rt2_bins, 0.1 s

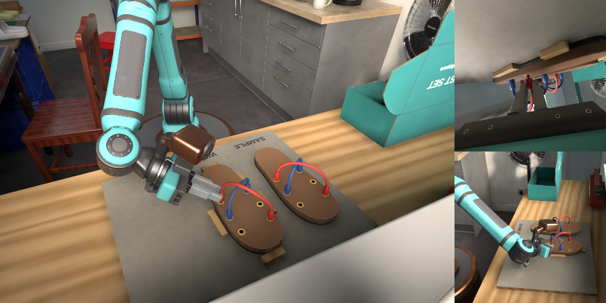R 819 0 68, 31 83 -46, -94 34 0, 12. Camera 1247 -95 533, -75 21 -62, 27 96 0

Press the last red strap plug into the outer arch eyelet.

0 128 128 127 128 128 128 255
